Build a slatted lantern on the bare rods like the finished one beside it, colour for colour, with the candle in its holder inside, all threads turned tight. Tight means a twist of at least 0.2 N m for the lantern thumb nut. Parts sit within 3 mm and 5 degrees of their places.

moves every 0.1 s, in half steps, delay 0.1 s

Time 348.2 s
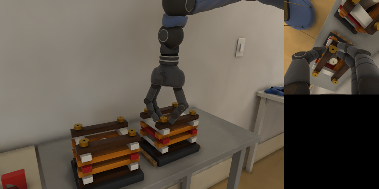C518 R523569406500600500413500550032t500473676i515527678m485527677e607453464

R499490497500472500500e503458486
R499488497502446501500e504466488
R501494498502420501500e505486496
R502498501500408500500
R500498500500406500500e504492497
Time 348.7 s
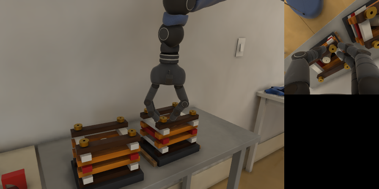C518 R523568406500600500400500504033t500472676i515527678m485527677e607446462

R500498500503404499500
R498496499503404499500
R498498499500404500500e504492497
R498498499500404500500
R498496499502406501500
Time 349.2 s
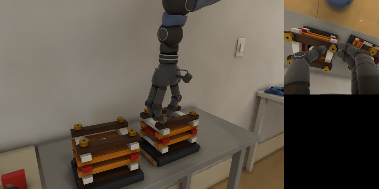C518 R522568407500600500442500419033t500472676i515527678m485527677e607442460

R497496496502406501500e500490496
R497498496502406501500
R499498497501408498500e500510504
R499498497501408498500
R496498498502406501500
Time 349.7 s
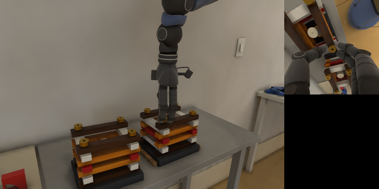C518 R522568406500600500517500402033t500472676i515527678m485527677e606441459

R497496496502404501500e499494497
R498496495502404501500e498488495
R498496495500406500500
R500498496500406500500e499488493
R500498496502404501500
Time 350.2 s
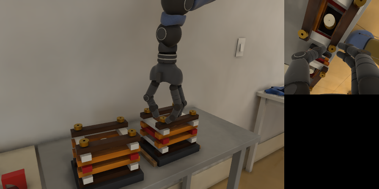C518 R521568406500600500592500460033t500472676i515527678m485527677e605438458

R498496495502404501500
R501498494503404499500e497492496
R501498494503404499500
R500498496500404500500e501488494
R502496496500406500500
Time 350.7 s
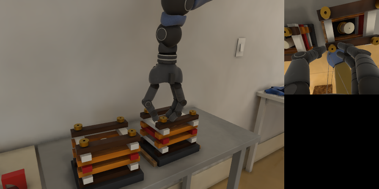C518 R521568405500600500592500540033t500472676i515527678m485527677e604435456

R502496496500406500500
R503498495500406500500e500490496
R502498496502404501500
R502496496502404501500t500503500i500497500m500497500
R503498495500404500500t500510500i500489500m500489500e501488494
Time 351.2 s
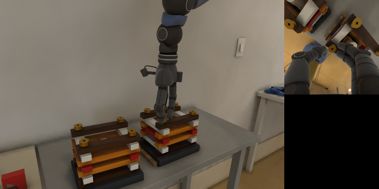C518 R522568405500600500526500597033t500472676i515527678m485527677e604431454

R504498497500406500500t500507498i500495499m500496499
R504498497502422501500t500503500i500498500m500498500
R501502498502444501500t500503501i500496501m500496501
R501502498501470498500t500502501i500497501m500497501
R499498497501492498500t500503501m500496501
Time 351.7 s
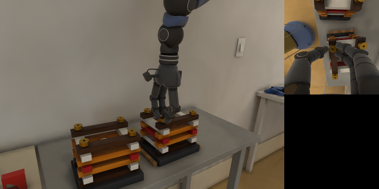C518 R522569405500600500457500590018t500480676i515520678m485520678e604428453

R499496497500528500500t500504499i500497499m500498499e504504502
R499498497499568502500t500509496i500493497m500494497
R499498497500588500500t500510496i500492497m500493497e503518511
R497498496500594500500t500511496i500491497m500493498
R496498498500596500500t500512496m500493498e502516510
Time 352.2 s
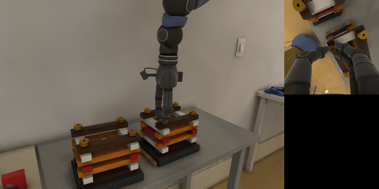C518 R522569405500600500504500600013t500482676i515518678m485517677e604430453

R498496499500596500500i500491497
R498496499500596500500t500511496i500492498m500494498e503518511
R498498499500598500500t500510496i500493497m500495498
R500498500500598500500t500508497i500494498m500496499e507518513
R500498500500598500500i500495498m500497499
